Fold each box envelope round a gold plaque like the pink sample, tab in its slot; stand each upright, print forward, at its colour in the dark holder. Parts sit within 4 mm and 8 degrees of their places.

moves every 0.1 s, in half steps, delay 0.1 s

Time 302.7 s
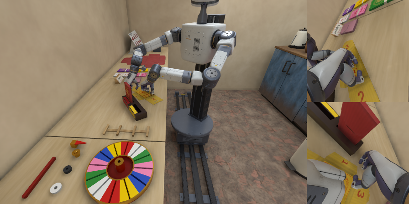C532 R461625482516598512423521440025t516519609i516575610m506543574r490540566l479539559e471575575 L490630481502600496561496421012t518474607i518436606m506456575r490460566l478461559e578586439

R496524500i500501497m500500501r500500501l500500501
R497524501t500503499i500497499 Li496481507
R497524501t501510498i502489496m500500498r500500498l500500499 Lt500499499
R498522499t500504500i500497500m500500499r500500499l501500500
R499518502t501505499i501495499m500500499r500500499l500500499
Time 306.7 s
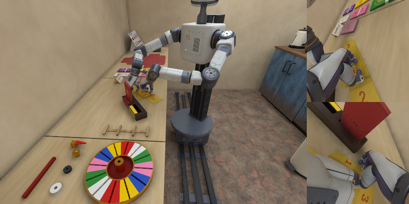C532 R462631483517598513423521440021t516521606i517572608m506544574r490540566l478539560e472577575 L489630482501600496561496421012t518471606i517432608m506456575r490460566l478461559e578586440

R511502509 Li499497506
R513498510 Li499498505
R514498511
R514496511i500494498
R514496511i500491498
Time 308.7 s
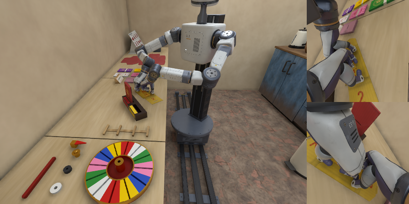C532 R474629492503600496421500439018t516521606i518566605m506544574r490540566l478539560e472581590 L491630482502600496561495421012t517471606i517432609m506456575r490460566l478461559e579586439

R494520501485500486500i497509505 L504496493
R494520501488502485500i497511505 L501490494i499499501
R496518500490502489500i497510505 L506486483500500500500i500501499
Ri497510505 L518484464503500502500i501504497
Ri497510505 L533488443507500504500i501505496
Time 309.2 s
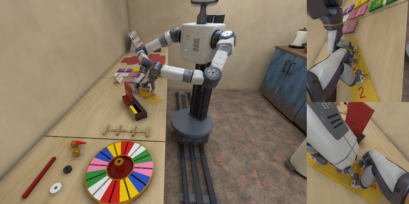C532 R474630491512598483421499439020t516521606i517570606m506544574r490540566l478539560e473582597 L492627480503600495561494421014t518472606i516429612m506456575r490460566l478461559e580584438

R497516501502500497500i497510505 L544494426510500506500
Ri497510505 L548504419512500507500i501502498
L552512417512500507500
Ri497510506 L538514439510500506500
L518510467505500503500
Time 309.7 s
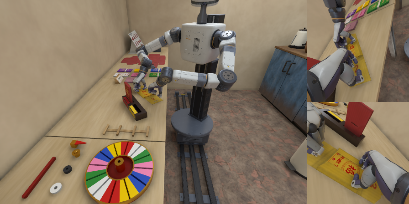C532 R474630491512598482421499438021t517521606i517572606m506544574r490540566l478539560e473582598 L504627462497600503561505421012t518471606i518433608m506456575r490460566l478461559e596586430

hold
hold
hold
Rt500501501
hold
L494504499
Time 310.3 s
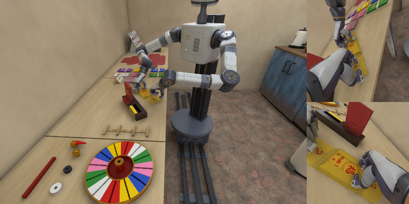C532 R474630491512598482421498438021t517522607i517573607m506544574r490540566l478539560e473582598 L506627460496600505561506421012t518471606i518433608m506456575r490460566l478461559e600587429

hold
L496504500
hold
Rt500499499
Ri497508505
L504506490502500501500
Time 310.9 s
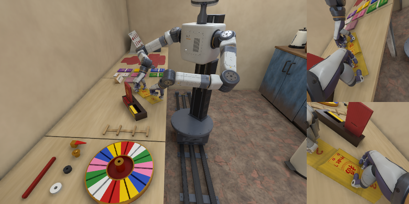C532 R474630491512598482421498438021t517522607i517573607m506544574r490540566l478539560e473582598 L505627460496600505561506421012t518471606i518433608m506456575r490460566l478461559e599587430

L513510475503500502500e521498492
L516510470503500502500
L509506482
hold
hold
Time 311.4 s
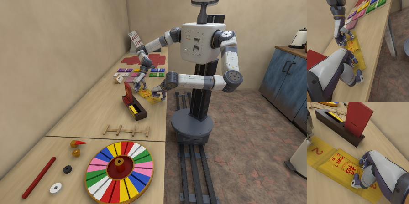C532 R474630491512598482421498439021t517521606i517572608m506544574r490540566l478539560e473582598 L508629456494600506561508421012t518471606i518433608m506456575r490460566l478461559e603587428

Ri498508505
L496500500
Rt500500501 L488480511498502499500
L478462528498504496500
L458462559494506494500
L445480581491508492500
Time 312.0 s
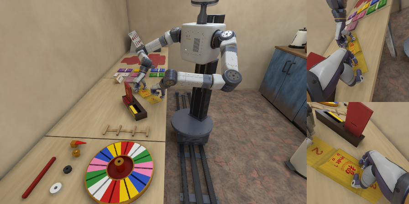C532 R474630491512598482421498439021t517522607i517572608m506544574r490540566l478539560e473582598 L505623460496600505560507420012t518471606i518433608m506456575r490460566l478461559e597584429

L436498595487508490500
L438514591487508490500
L453528567491508492500
L472538541493506496500e460502527
R497520501t500500499 L485538517
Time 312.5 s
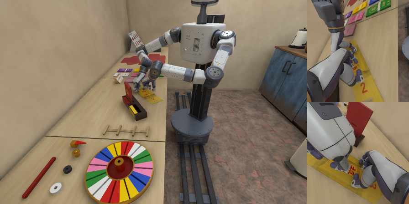C532 R474630491512598482421498438021t517522607i517572608m506544574r490540566l478539560e473582598 L493625480504600496554495416012t517471606i518433608m506456575r490460566l478461559e578584438

L493534503
L498530496500500500500
R497518501 L499528497
R497510501 L500528496
R496500500508502498500 L501532494i499499502
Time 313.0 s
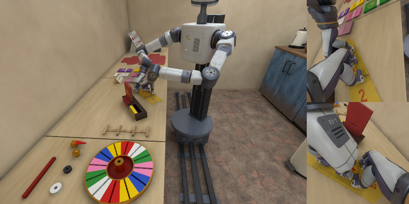C532 R474630491512598482421498439021t517522606i516573608m506544574r490540566l478539560e473582598 L491631482502600495553495416011t518471606i518435606m506456575r490460566l478461559e577585440

R490488496529510502500i498507503e486478447
R485476493548516502500 Li499498504
R481466488544514497500i500499499 Lt500501501i499497505
R481466486528506489500i501494497 Li498497506
R473482483513500487500i502493496 Li498497506
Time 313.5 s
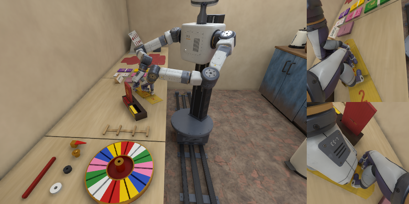C532 R472625492511599505416512446025t517522606i515580612m506544574r490540566l478539560e471577585 L491631482502600496553496415010t517471605i518436604m506456575r490460566l478461559e578586440

R468500480506500490500i501494497 L506528494i498496507
R471524482 Lt500501501
R481536486501500498500 Li498494507
R490530494
Li498493507
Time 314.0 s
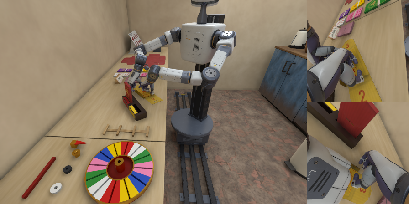C532 R466626488518598511417521448021t517522606i517572608m506544574r490540566l478539560e471577579 L491631482502600496553496416011t517472607i518436606m506456575r490460566l478461559e578586440

hold
hold
Li498492507
hold
R498502496 Li498491507
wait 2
Li497491507
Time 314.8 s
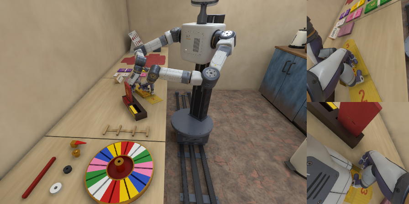C532 R466627488518598511417521448021t517522606i517572608m506544574r490540566l478539560e471577579 L491631482502600497553496416012t517473607i518435607m506456575r490460566l478461559e578586440

Li497490507
Lt500500499
R500508500 L506534494
R504516505 L506538494i497489507
R507520507
R507516507
R508512505
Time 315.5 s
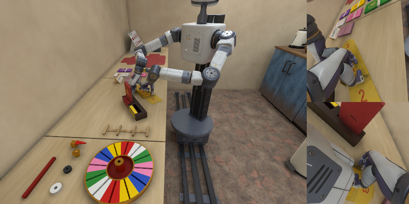C532 R468629489518598511417521448021t517522606i517572608m506543574r490540566l478539560e471578580 L491631482501600497553497416012t517472606i518435607m506456575r490460566l478461559e578586440

R507510504
R503506502 Li497489507
R501502503
R501498503m500500501
R502496501 Li497488507
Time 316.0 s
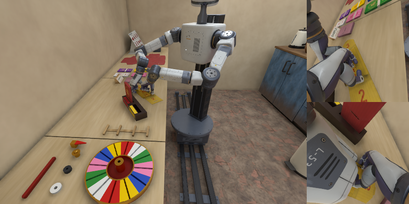C532 R470630490518598511417521448022t517522606i516573608m506543574r490540566l478539560e471579581 L491631482501600497553497416012t517472606i518435607m506456575r490460566l478461559e578586440

R502496501
R503498502
R503500502i501497499 L505538496
R505500503
R503502502i501496499
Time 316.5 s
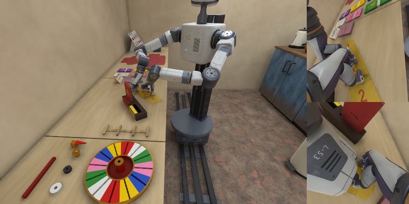C532 R471628491518598511417521448022t517522606i517573608m506543574r490540566l478539560e471578582 L491631481501600497553497416012t517472606i518435607m506456575r490460566l478461559e578586440

R503504502i500497499
hold
hold
hold
R502502501498500503500i500500501e497494505
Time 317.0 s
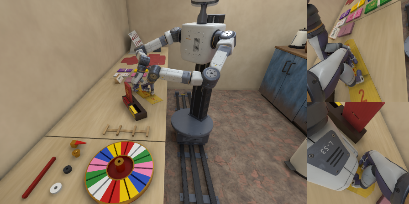C532 R472628492518598511417521448020t517522606i517571607m506543574r490540566l478539560e471579582 L491631481501600497553497416012t517472606i518435607m506456575r490460566l478461559e578586440

R508502505496500507500
R511506509494500510500
R511510509492500514500i500501500
R509512508490500515500 Li497488507
R508512505489500514500
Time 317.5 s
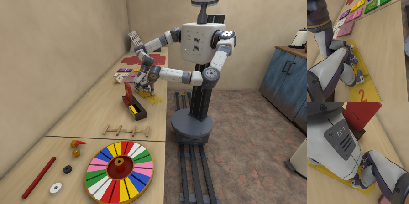C532 R475628494509599506416510447021t517522606i517572607m506543574r490540566l478539560e471579585 L491631481501600497553497416012t517472606i518435607m506456575r490460566l478461559e578586440

R504516505486500508500
R501518506483500501500
R500518504483500494500
R498518503483500489500i499500501
R496518500482502487500i499500502
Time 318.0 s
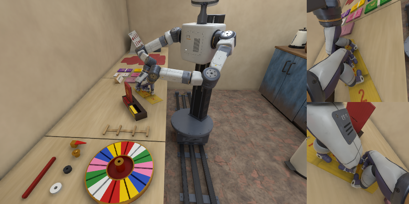C532 R476630494505600492416500446021t517522606i517572607m506543574r490540566l478539560e472582592 L491631481501600497553497416012t517472606i517434607m506456575r490460566l478461559e578586440

R496516500484502488500t500500501
R496516500491500492500
hold
Rt500499502
hold
hold
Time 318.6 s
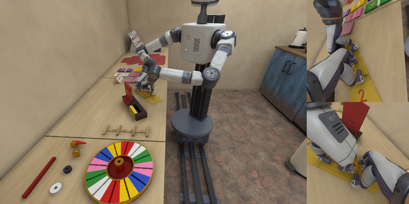C532 R476630494511598482416500446020t517522606i517572608m506543574r490540566l478539560e473583598 L491631481501600497554497416012t517472606i517434607m506456575r490460566l478461559e578586440

Rt500499502 L504528498
L503516499
L500504500
L495494497i498490506
L480490487498504496500
Rt500499503 L462488474i499495503
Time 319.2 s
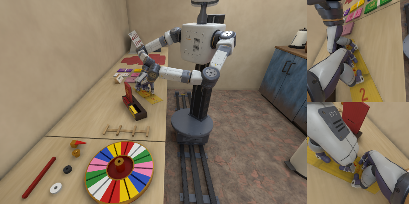C532 R476630494511598482416500446021t517522606i517572608m506543574r490540566l478539560e473583598 L491629481503600495553494415015t517472606i516428612m506456575r490460566l478461559e577585439

R497518498498500503500 L444492465498506499500i500499500
R497520498496500507500 L434498461500508500500i501507496
R498524499494500510500 L432506465500510500500i502509494
R498526499494502513500 L436512470500510500500
L453520480
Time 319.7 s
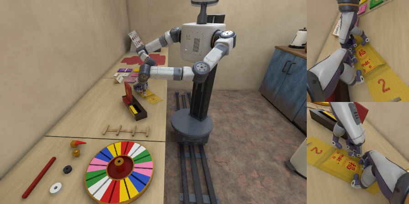C532 R476630494506597479416494446021t516521606i516572608m506543574r490540566l478539560e474583599 L477628473504600495547494412014t517473606i517431609m506456575r490460566l478461559e565580447

Ri500501500 L471526489i500502499
R496528500499500502500i500501499 L487524494
Rt501499503 L497516498
L503510499
Rt501499504 L504506500
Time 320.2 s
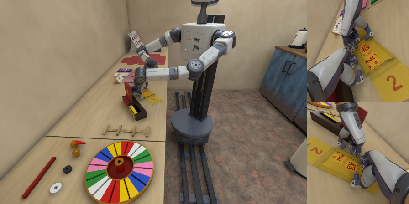C532 R476630494504597477416491446022t517522605i517573608m506543574r490540566l478539560e474584600 L473632472503600495546494411012t517472606i517434608m506456575r490460566l478461559e559578453

R495528497t500499503 L503504502
Rt500502501i500497499m500500499r500500499l500500499e502504497 L505504503
Rt500505500i501495499m500500497r500500497l501500497 L505504503
Rt501506500i501494498 L508504505
Rm500500497r500500497 L507504507
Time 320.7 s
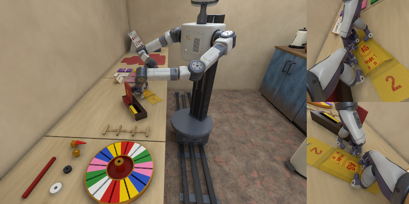C532 R476630494504597477416491446018t517523604i517570606m506543573r490540564l479539558e474583599 L474631472503600494546494412012t517473606i517434607m506456575r490460566l478461559e560579452

Rt500502501i500499500m500500497r500500497l501501497 L509502508
R494524501t500500502i500502501m500500497 L508504510i500499501
Rt499498503i499503502m500500497r500500497 L506504509
Ri499504502r500501498l500501499 Li500498501
Rt499497503r500501500 L504508505
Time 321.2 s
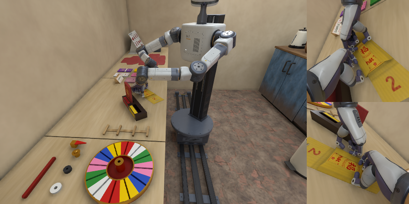C532 R476630494504597477416491446015t518526603i517569607m506543568r490540560l479540554e474583599 L475630473503600495547494412011t517472606i518436607m506456575r490460566l478461559e562579450

Rt499497503i500502500m500500501r500501501l500500501
Rt499497503m500500502r500500502l500499502 Li499497502
Rm500500503r500500502l500499503 Li499496502
Rt499497503m500500503r500500502
Rr500500502 Li499496503
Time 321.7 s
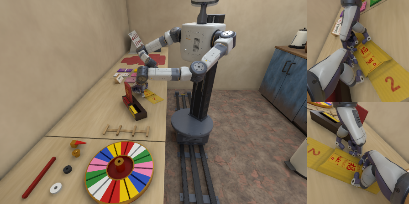C532 R476630494504597477416491446017t518525603i517571607m506543571r490541563l479540557e474583599 L475630473503600495546494412012t517473606i518435607m506456575r490460566l478461559e562579450

R496524502503502499500 L501508503i499496503
R497524501505502496500m500500501l500500501 L501502498498496499500i499495503e504494490
R497524501507500493500r500500501 L505494492498492499500
R497524501508500491500 L518488478500492500500
R497524501509500489500 L539488468500494500500
R499524502509500489500 L567494461501492498500i500502499
